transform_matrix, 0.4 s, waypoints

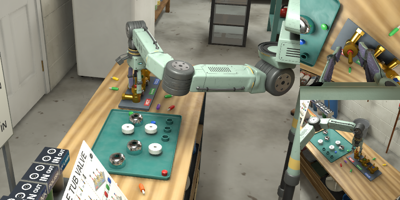R 760 -52 83, 0 0 -100, 67 -74 0, 47. Camera 205 1430 869, 28 -84 -47, -95 -32 1
matrix: 0.741 0.671 0.000 0.760 0.671 -0.741 0.003 -0.052 0.002 -0.002 -1.000 0.083; gripper: 0.047

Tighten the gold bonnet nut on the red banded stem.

matrix: -0.040 0.999 -0.001 0.760 0.999 0.040 0.002 -0.052 0.002 -0.001 -1.000 0.083
